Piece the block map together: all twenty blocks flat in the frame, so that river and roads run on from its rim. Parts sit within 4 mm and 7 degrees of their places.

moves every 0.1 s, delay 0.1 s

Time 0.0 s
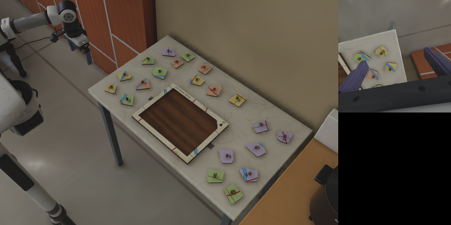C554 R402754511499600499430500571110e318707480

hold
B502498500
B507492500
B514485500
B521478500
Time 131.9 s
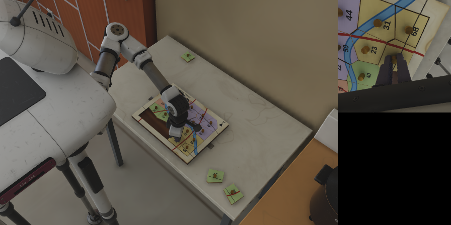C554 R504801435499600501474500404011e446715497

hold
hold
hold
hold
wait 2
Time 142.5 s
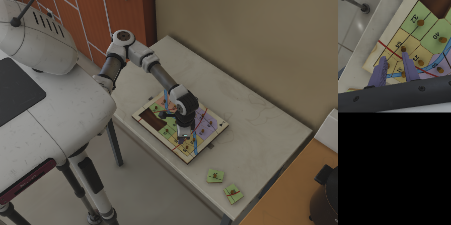C554 R513793423493600500489500599030e462724493

R540500456501490495500
R540500456501490495500
R539501457501490494500e548506469
R535502462501492495500e540506471
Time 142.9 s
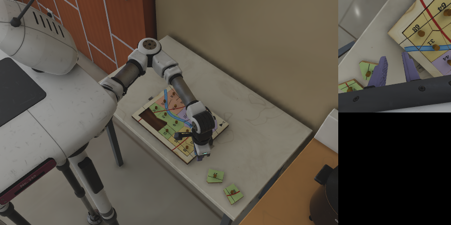C554 R530793403500600501474499597030e486725481

R529504468501493496500e533505472
R521506478500495497500
R513509487500497498500
R506510494
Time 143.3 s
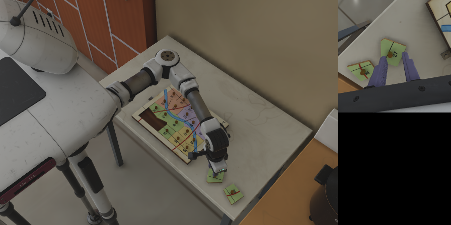C554 R540796393504600503467499594030e496728471

R502508498500499499500
R500505500
hold
hold
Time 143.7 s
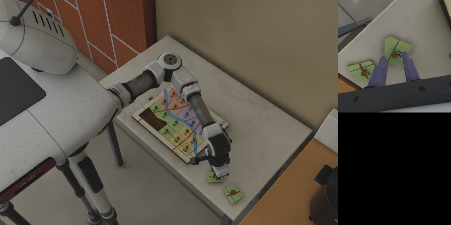C554 R540798392505600503466499594030e497729470

hold
R501506500
R501511500500501500500
R501512500
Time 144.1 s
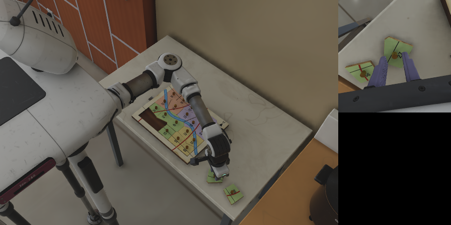C554 R540801392505600503466499594030e497730470

R500509500500500500470
R500505500
hold
hold
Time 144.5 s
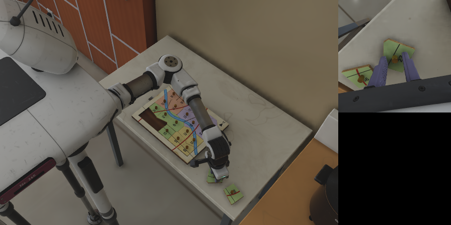C554 R540803392505600503466499594023e497731470

hold
hold
R500499500
R500492500
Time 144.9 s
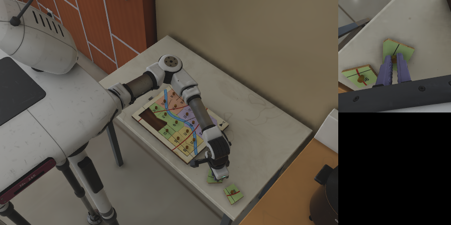C554 R540803392505600503466499594010e497731470

R498483502500498500500
R492477509500489500500
R485477517500479500500
R476484528500467500500e474496524
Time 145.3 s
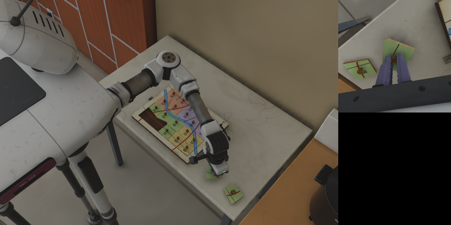C554 R537794396505600503451499587010e493726474

R469493536500459500500e465501529
R465498539500456500500e459503530
R464500539500455501500
R464500539500454501500
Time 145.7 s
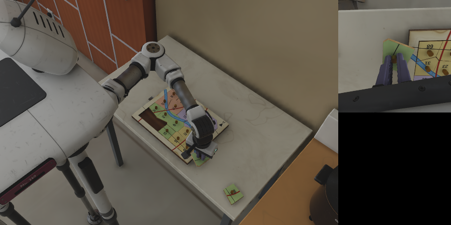C554 R523792413502600506408500540010e476727487

R464501539500454501500
R465500539500455501500
R465500539501455501500e444504517
R464500539501455500500e440506512
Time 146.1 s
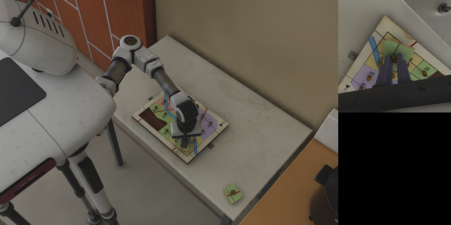C554 R505792432497600506407499464010e452728496

R465500539500455500500
R465500539500454500500
R465501537500455501500
R469502533500460501500
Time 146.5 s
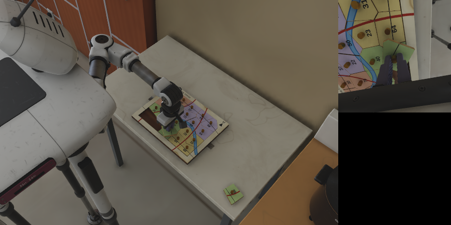C554 R490793448494600503450499413010e423729498

R474505528500467500500
R482508520501477500500e467507492
R489510512501486500500
R495510505500493500500
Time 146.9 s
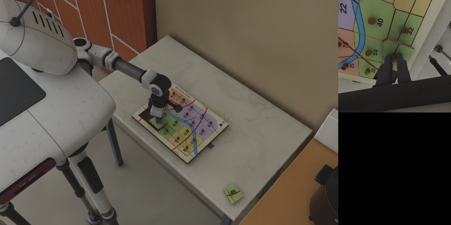C554 R483796456493600501479500402010e407732495

R499509502
hold
hold
R500500500
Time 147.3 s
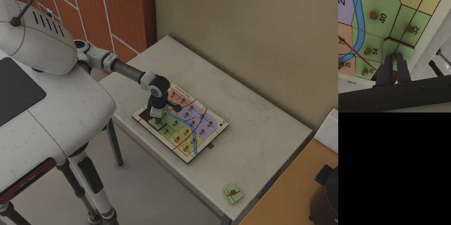C554 R483798456493600501480500402010e406733495

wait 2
R500501500
R500502499
R500503499500500501500
R500504500
R500505500
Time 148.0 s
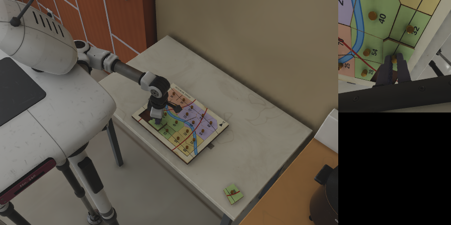C554 R483799456492600501480500402010e407733495

R500504499
R500503499
R500503499
R500502500500500500520
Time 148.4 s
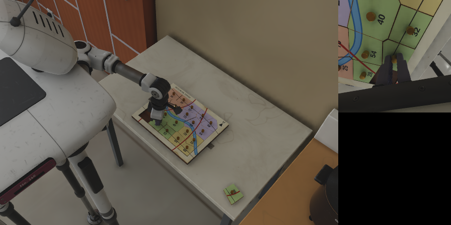C554 R483801455492600501480499402010e407734495

hold
hold
hold
hold
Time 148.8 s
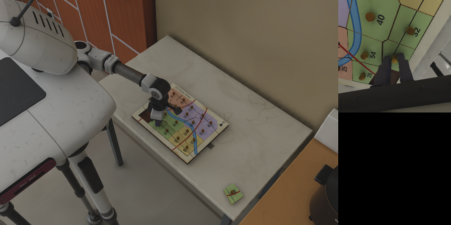C554 R483801455492600501480499402030e407734495

hold
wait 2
R500492499
R502484497
R511482488500498499500
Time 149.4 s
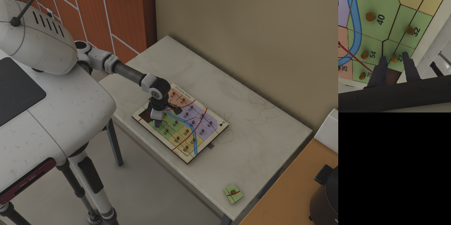C554 R483799455492600501480500402030e408733495

R521485477500495499500
R531491465500493499500
R539497457500492499500e572512504
R543500453500491499500e577514499
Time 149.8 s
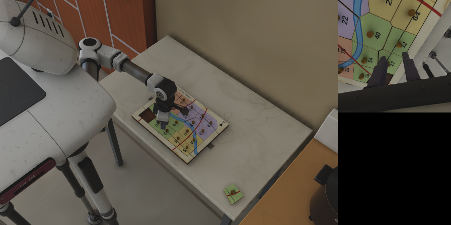C554 R494793443494600501488500401030e430734498

R543500453500490499500e576511492
R542500452499490499500e572510485
R543500452499491498500e569507479
R543500453500491498500e565507474
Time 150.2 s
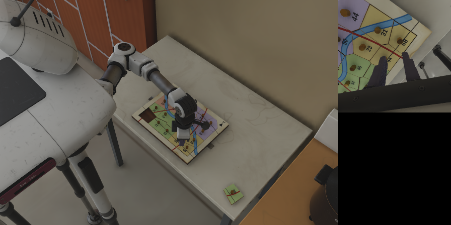C554 R512793423495600500502500400030e463738492

R543500453500491498500
R543500453500490498500
R543500453500490498500
R543500454500491498500
